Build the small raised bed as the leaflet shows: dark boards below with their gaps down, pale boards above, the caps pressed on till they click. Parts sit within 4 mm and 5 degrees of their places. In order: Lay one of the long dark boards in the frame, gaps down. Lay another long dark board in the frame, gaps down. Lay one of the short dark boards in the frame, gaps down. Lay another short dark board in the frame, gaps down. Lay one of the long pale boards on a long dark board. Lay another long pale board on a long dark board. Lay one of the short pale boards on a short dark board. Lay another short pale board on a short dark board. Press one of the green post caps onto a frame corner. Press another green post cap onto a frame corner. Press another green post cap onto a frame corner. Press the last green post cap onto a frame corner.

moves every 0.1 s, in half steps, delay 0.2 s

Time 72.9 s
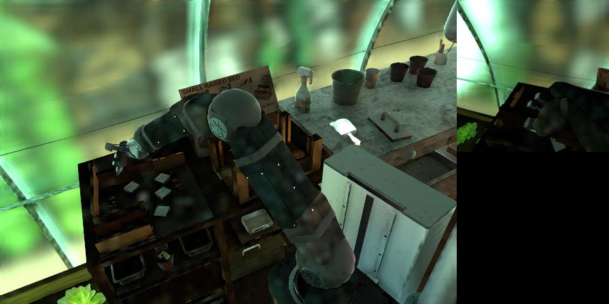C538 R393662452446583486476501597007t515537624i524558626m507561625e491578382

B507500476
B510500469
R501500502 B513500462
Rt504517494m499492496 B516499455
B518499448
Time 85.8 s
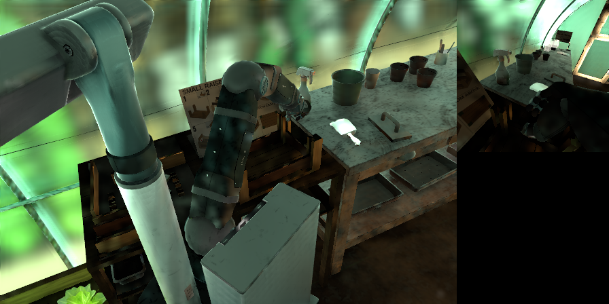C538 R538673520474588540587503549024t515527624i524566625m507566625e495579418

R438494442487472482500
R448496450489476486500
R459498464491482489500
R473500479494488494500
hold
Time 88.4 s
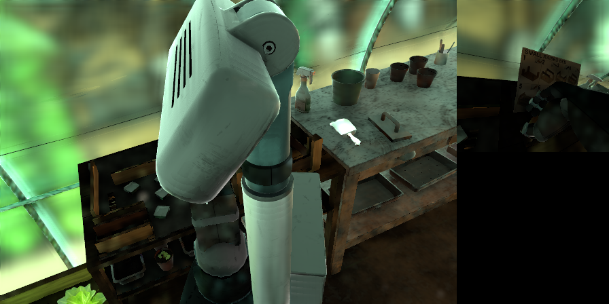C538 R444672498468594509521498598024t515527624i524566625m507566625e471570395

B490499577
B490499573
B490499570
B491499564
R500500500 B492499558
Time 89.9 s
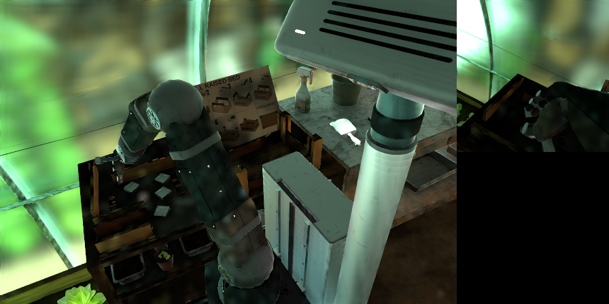C538 R390672455468594492468498595024t515527624i524566625m507566625e465570381

hold
R499502498t500501500 B500500500
R502514492t500502500
R505532481500498500500t500508498i499497499m499497499
R506552468500496500500t500502500i499499500m500499500
R505570459500494500500t500507498i499497499m500497499
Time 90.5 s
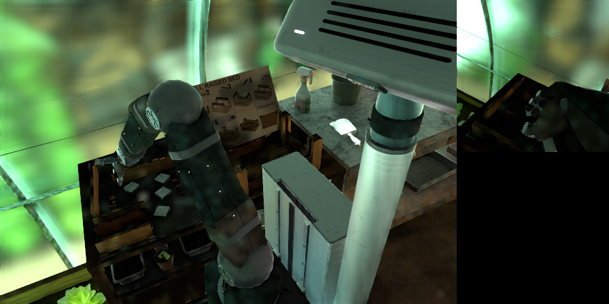C538 R390675453468594492468498595020t515530624i524565625m507565625e465570381

R507578458500494500500t500499501i500498501m500498501
R507578463500496500500t500502500i500499500m500499500
R505562474500496500500t501507498i500497499m500496499
R502544485t500501500i500499500m500499500
R500522493t500505499i500497500m500497500
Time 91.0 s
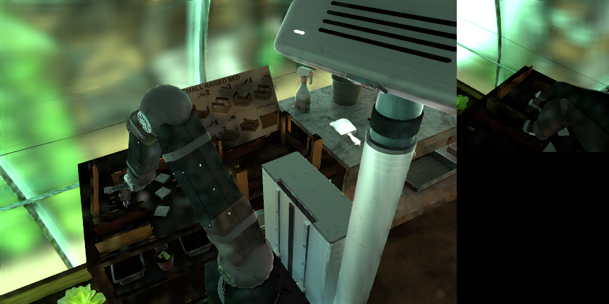C538 R392694444468594491464497593012t516535623i523562625m506562624e458575386

Rt499497501i500502501m500501501
Rt499495502i500501501
hold
Rt500496501
Rt500499500
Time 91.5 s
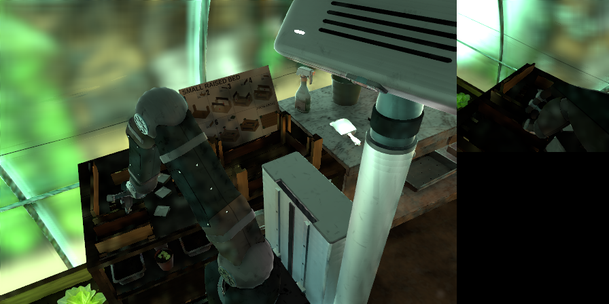C538 R392697443469594490463497593016t515532625i523563626m507562625e457576387

R500500500
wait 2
R500512500501500502500
R502524499
R502528499
R502524499
R504518495
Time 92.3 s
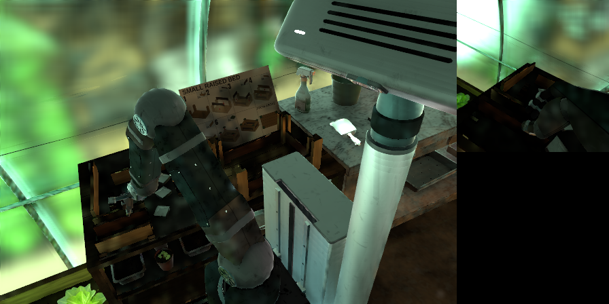C538 R392700443468594491464497593015t515532625i523562626m507562625e455578389

R505512492502498499500
R503512493
R500512496500500500500
hold
hold
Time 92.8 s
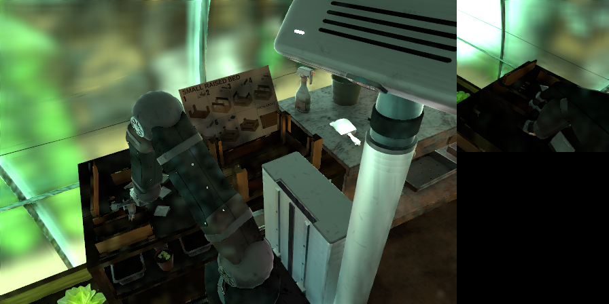C538 R393704441468594491463496593015t515532625i523562626m507562625e453580391

hold
Rt500506500i500494500m500495500
R500500500
Rt500506500i500493499m500495500
Rt501504499i500497499m500498499
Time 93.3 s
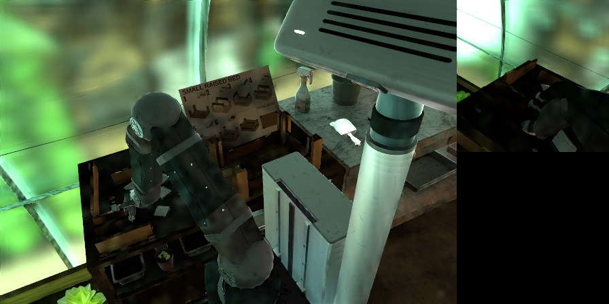C538 R393705441468594491463496593010t515535625i524559626m507559626e453580391

Rt501511496i499494498m499496498
Rt502517493i498491496m499493496
Rt502518493i498490496m499491496
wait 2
R502478499
R500454500
R502428499
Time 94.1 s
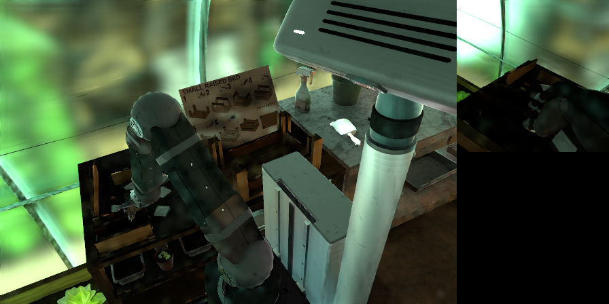C538 R393704441468594491463496593007t515536624i524558626m506558625e454579390

R496410498500498500500
R482404494501492494500
R464406492502484492500
R450414488504478488500
R442426486503474486500
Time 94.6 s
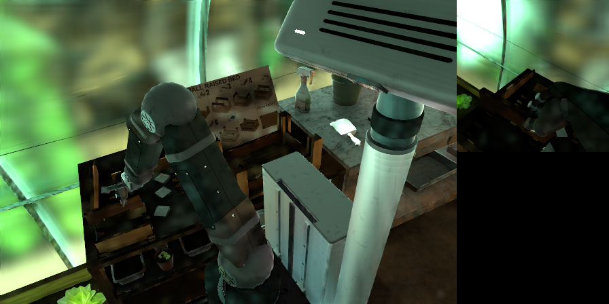C538 R390681440472595490457496590007t515536624i524558626m506558625e464570378

R439432486503474486500
R442438486504474488500
R455452488504480491500
R468468489503486493500
R481484493
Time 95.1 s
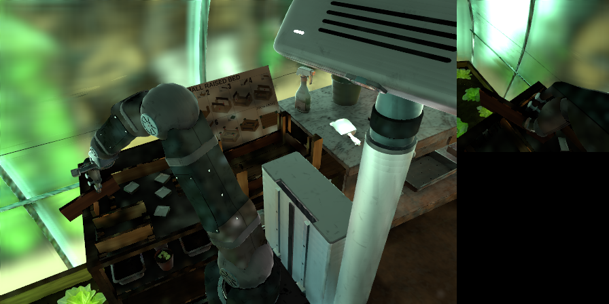C538 R377664437486598490439499579007t515536624i524558626m506558625e464568374

R492494495
R499498498500500500500
hold
hold
B497500500
B492500500
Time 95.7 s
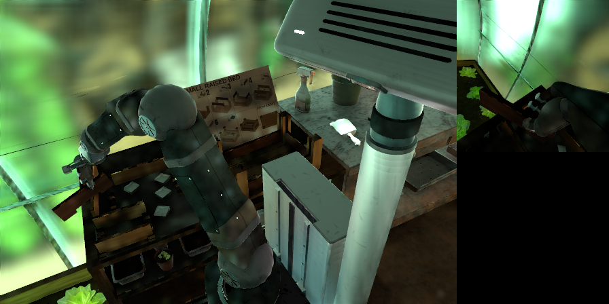C538 R374662436488599490436500577007t515536624i524558626m506558625e463568374

B486500499
B480500499
B474500498
B468500498
B463500498
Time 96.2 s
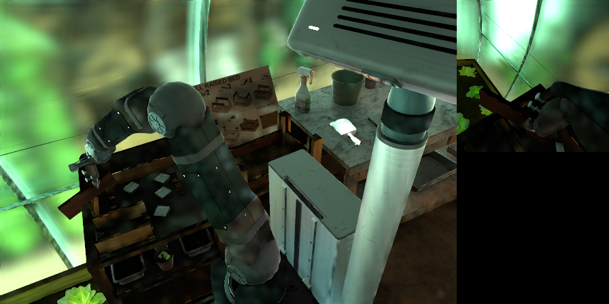C538 R380662439488599490436500577007t515536624i524558626m506558625e471569377

B458500498
B453500498
B448500498
B445500498
B440500498
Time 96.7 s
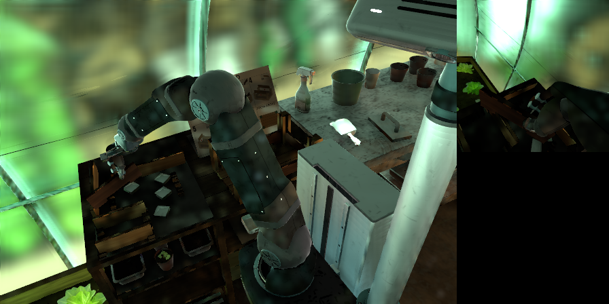C538 R401662449488599490436500577007t515536624i524558626m506558625e492569387

B437500498
B434500498
Rt501517494m500492496 B432500498
B429500499
B427500499
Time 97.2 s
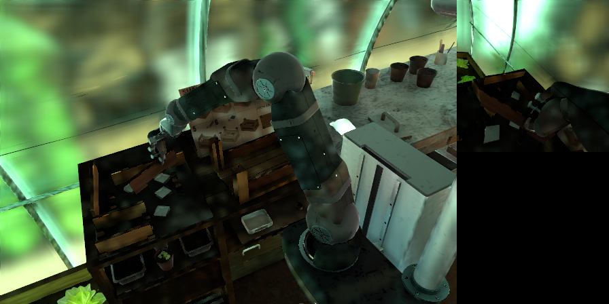C538 R432662463487599490437500577007t515536624i524558626m506558625e523568402

B425500498
B425501498
B425501498
B425500500
B425500501
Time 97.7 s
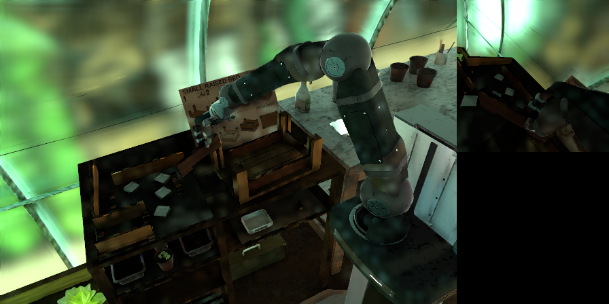C538 R472662482487599490437500578007t515536624i524558626m507558625e560568418

B427500499
B428500498
R497500499 B430500498
B433500498
B436500499
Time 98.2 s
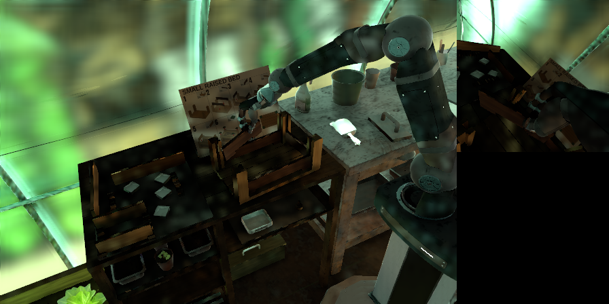C538 R508662498487599490438500578007t515536624i524558626m507558625e596569434

B440500499
B443500499
B447500499
B451500499
B456500499
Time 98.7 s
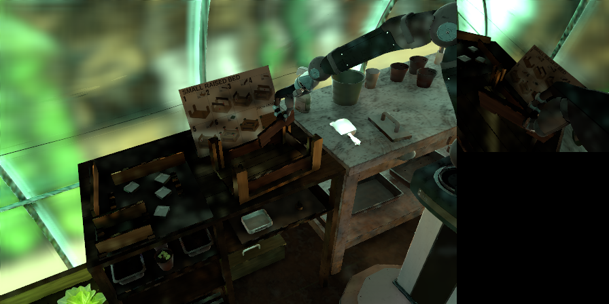C538 R538662511487599490438500578007t515536624i524558626m507558625e625569447

B462500499
B467500499
B472500499
B478500499
B484500500
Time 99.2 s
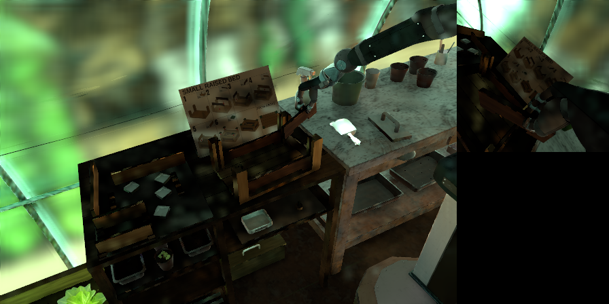C538 R556662520487599490438500579007t515536624i524558626m507558625e643569455

B489500500
hold
hold
hold
hold
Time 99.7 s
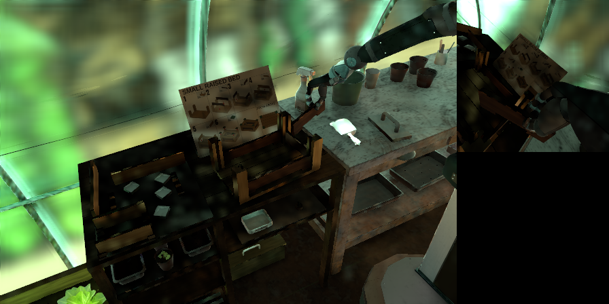C538 R561662522487599490438500579007t515536624i524558626m507558625e648569457

hold
R481498488500496500500
R456496475500492500500
R432494462500486500500
R414492452500482500500
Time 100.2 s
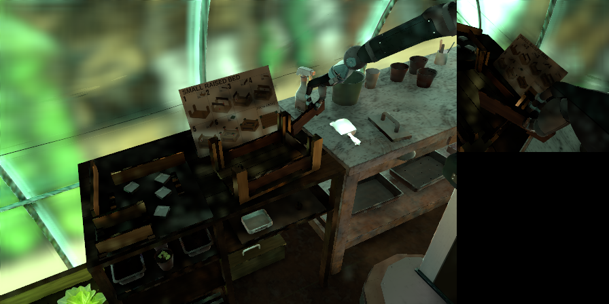C538 R557662519487599490436500577007t515536624i524558626m507558625e646569457

R405490446500482500500
R402492443500482500500
R401492441500482500500
R401492441501484502500
R403492442499484503500
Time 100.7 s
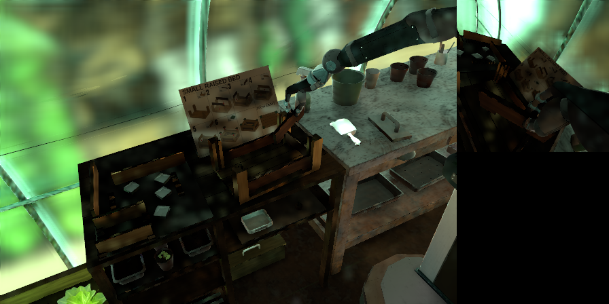C538 R533659506490599488424501565007t515536624i524558626m507558625e634575457

R404492444499486503500
R404496444500486500500
R406500443500486500500
R428508455501490502500
R454514472499494503500
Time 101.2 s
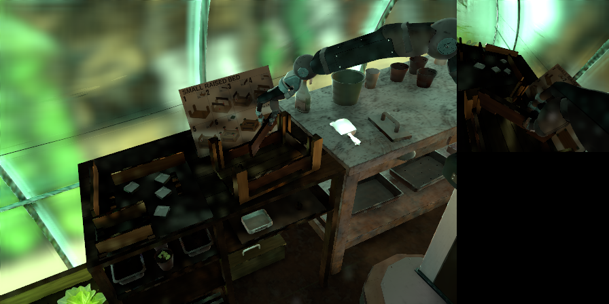C538 R510658493492599486416501555007t515536624i524558626m507558625e618586456

R479510485
hold
hold
hold
hold
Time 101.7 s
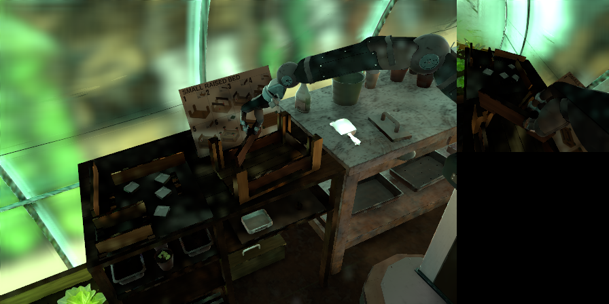C538 R501660487492599486414500552007t515536624i524558626m507558625e614590455

hold
hold
R504512500498504501500
R507522503497506502500
R500520504500500500500
R493512504506490499500
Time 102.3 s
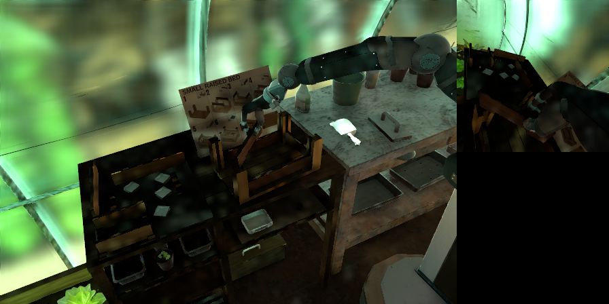C538 R502663488491598485416500554007t515536624i524558626m507558625e614590455

R485506507511484495500
R482502509514480492500
R479502508515478491500
R478502506515476493500
R480502505516476495500
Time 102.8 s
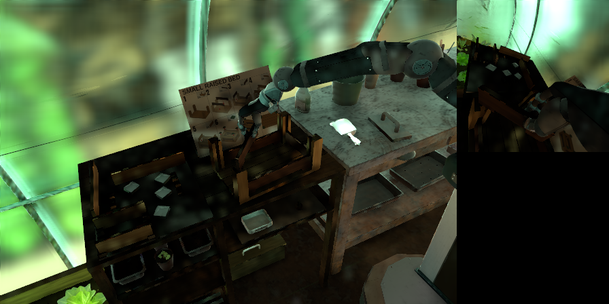C538 R498665490498600495408500539007t515536624i524558625m507558625e610595456

R480502503517476497500
R479502504517476497500
R479502504516476495500
R479502504517478497500
R478502502517478497500
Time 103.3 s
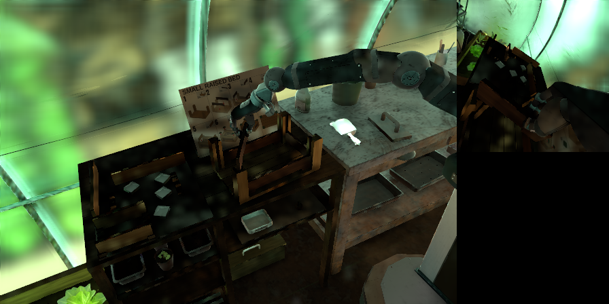C538 R492665491502599510402500518007t515536624i524558625m507558625e605603457

R479502501518478498500
R479504501518478498500
R479502501519478500500t503517494
R479502501517478501500
R480502498517478501500
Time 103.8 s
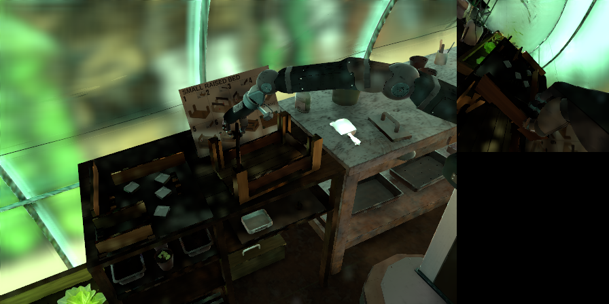C538 R487666492500597524400500499007t515536624i524558625m507558625e601610457

R482504497520478502500
R482504497518478503500
R483504496519478505500
R482504494519480505500
R483502492519480505500
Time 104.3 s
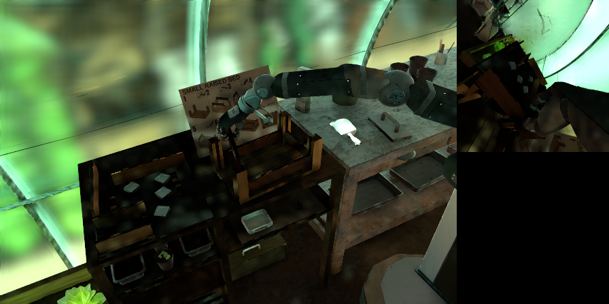C538 R481666492490591541403500477007t515536624i524558625m507558625e599614456

R483504492520480506500
R484504493521480508500
R486504492521482508500
R486504492520482509500
R489506493521484511500
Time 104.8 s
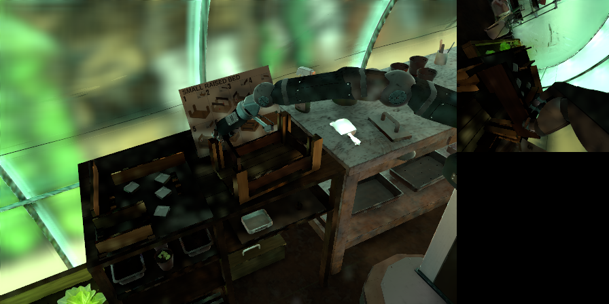C538 R476667490476581554408500460007t515536624i524557625m507558625e599612454

R489506493521484511500
R491504494521484511500
R491506494522486512500
R492506495518488510500
R493502497514492508500
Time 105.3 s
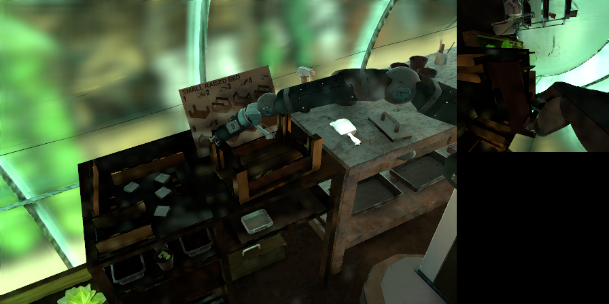C538 R473668488461566564415500448007t515536624i524557625m507558625e600609452

hold
R500500500
hold
hold
R500488504497502499500
R501476509494504499500
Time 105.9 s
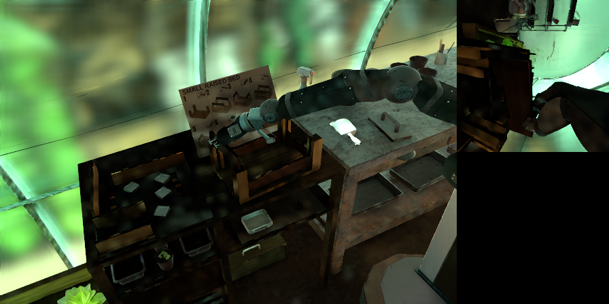C538 R472668488458562566416500446007t515536624i524557625m507558625e600608452

R504480521490508495500
R506494532483514492500
R504504530485514491500
R504506521489510493500
R502502511
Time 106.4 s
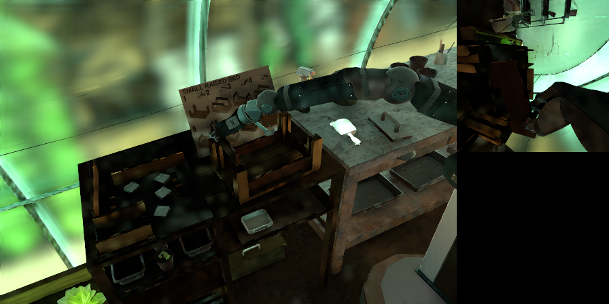C538 R473666494467571562412499453007t516536624i524557625m507558625e599611454

hold
R500500500
hold
hold
R501500502
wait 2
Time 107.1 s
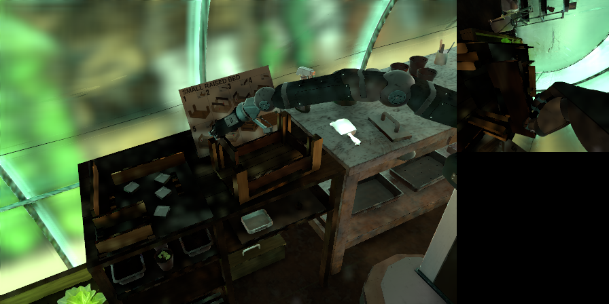C538 R474666495469573561411500455007t516536624i524557625m507558625e599613455

hold
R498502497498500497500t501518493i498492497
R495504496497500495500
R493508497499500494500
R496512498499500494500
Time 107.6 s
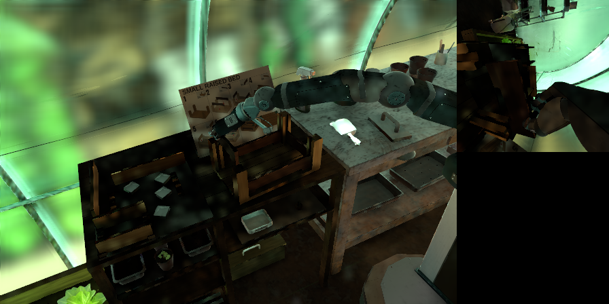C538 R473667495471574560411501455007t515536624i523558625m507558625e598615455

R499514498
R499518498
R500518500
R500516500
R500510500
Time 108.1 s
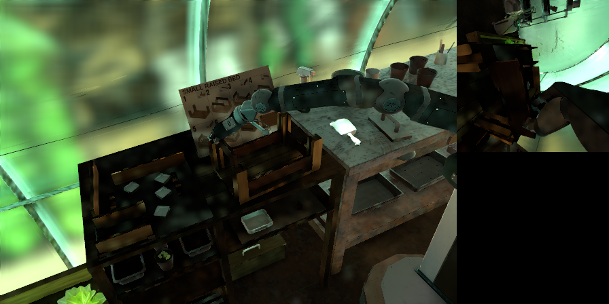C538 R473671494472575560411503455007t515536624i523558625m507558625e597619456

hold
hold
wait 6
R501500502
hold
hold
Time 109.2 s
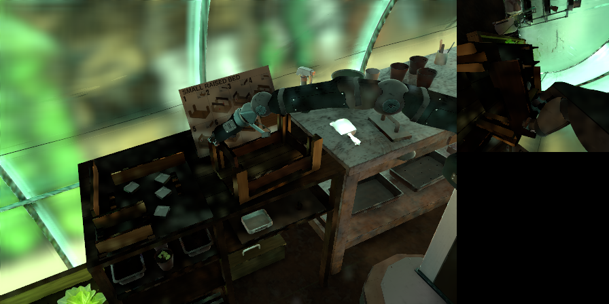C538 R473673495472575560411503455007t515536624i523558625m507558625e596620456

hold
R502514503498502501500
R505532504496504505500
R504548502496504505500t500517493i499491497
R502556503498504504500
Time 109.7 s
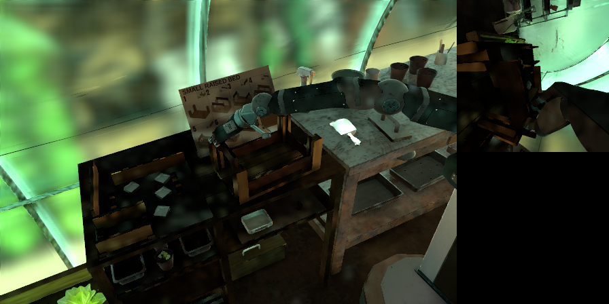C538 R473677495472576559410501457007t515536624i523558625m507558625e597619456

R501568502
R501574502
R501574502
R501572502
R503560501
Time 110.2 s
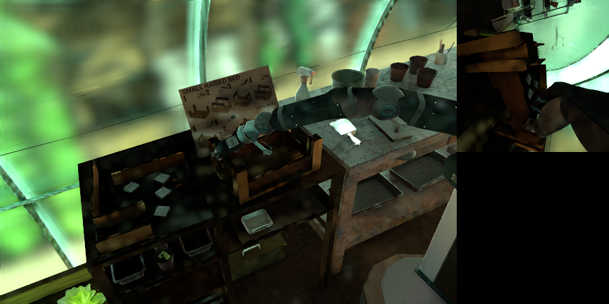C538 R473694495472576559409499458007t515536624i524558625m507558625e595626457

R502544499
R501524502
R501508502
hold
hold
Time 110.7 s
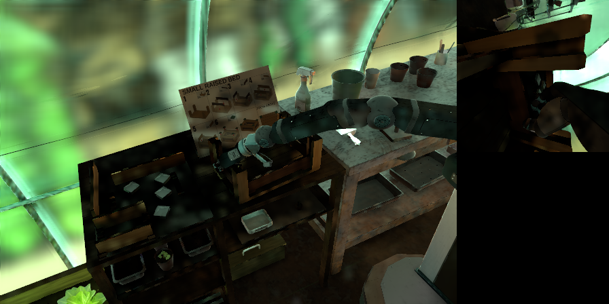C538 R473703495472576559409499458008t515536624i524558626m506558625e593632457

Rt501513496i499494498m499494498
R501500502500500500500t500504499i500498499m500498499
Rt500499500i500501500m500501500
Rt500497500i500503500m500503500
Rt500495500i500505500m500505500
Rt500485500i501516500m500516500
R499498498i500514500m500514500
Ri500509500m500508500
hold
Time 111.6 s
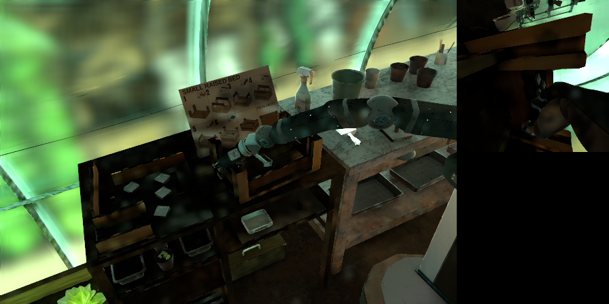C538 R473703496472576559409499458029t515526624i524569626m507570625e594632457

hold
hold
hold
R500496500t501500500
R500480500
R502458499
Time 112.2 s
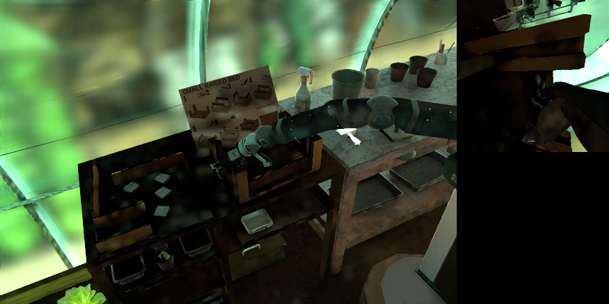C538 R473703495472576559409499458040t515519624i524574626m507574625e594632457

R502432499
R500412500
R500402500
R508404498501500497500
R534428483500496488500
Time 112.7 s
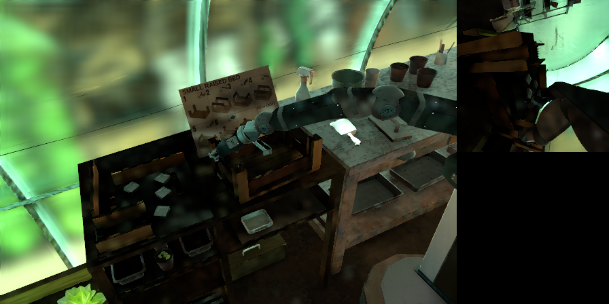C538 R473684495471576559409499458040t515519624i524574626m507574625e596622456

R564454467502492480500
R583474459503488475500
R588486455501488471500
R588494455500488469500
R588498455501486471500
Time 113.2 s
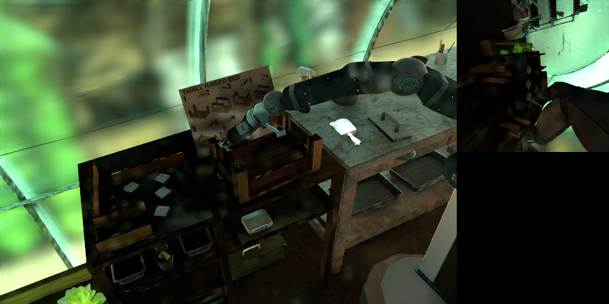C538 R492672486481579558415517450040t515519624i524574626m507574625e605600452

R587498454501486471500
R581498457501486471500
R565500465500488477500
R545500477499492484500
R523500488
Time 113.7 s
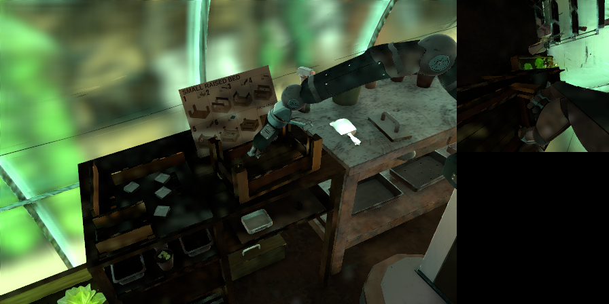C538 R512672476491581558427534441040t515519624i524574626m507574625e616586447

hold
hold
hold
hold
hold
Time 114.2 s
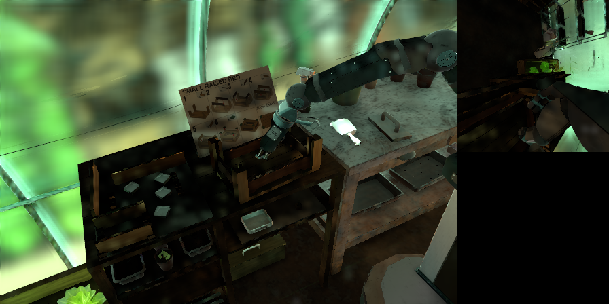C538 R515672474493581558429537440040t515519624i524574626m507574625e617585446

B500500509
B500500524
R500500496 B500500542
R500500496500498500500 B500500555
R501500497 B500500564
B500500569
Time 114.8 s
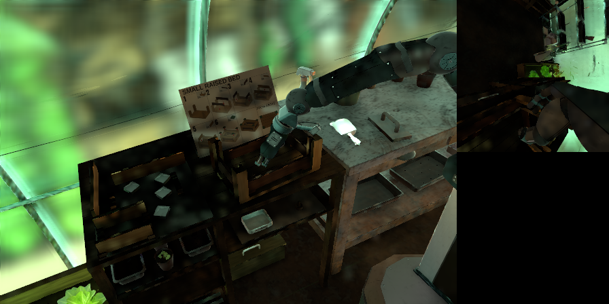C538 R512672455487581557436537433040t515519624i524574626m507574625e616585439

B500500567
B500500561
B500500550
B500500535
B500500517
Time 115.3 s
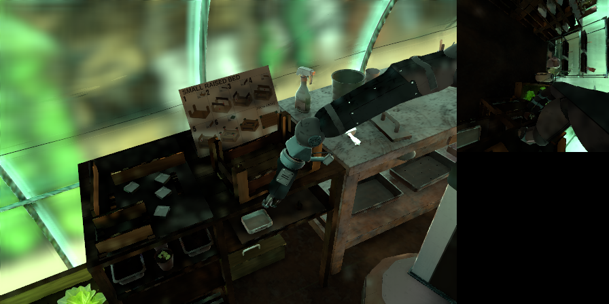C538 R513672414474581552454537420040t515519624i524574626m507574625e619585422

R499500503 B502500503
B507500496
B513500491
B519500488
B525500484
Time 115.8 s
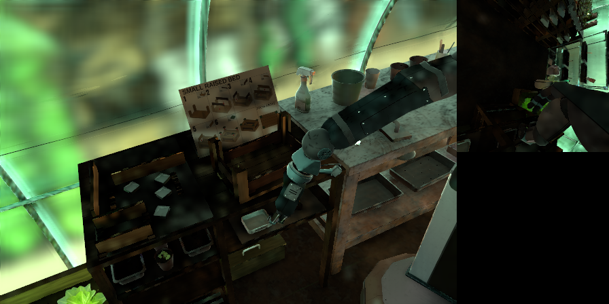C538 R513672409473581552455537418040t515519624i524574626m507574625e617585419

B532499481
B537499478
R497502502 B542499476
R499500503500500500500 B547499473
B553499470
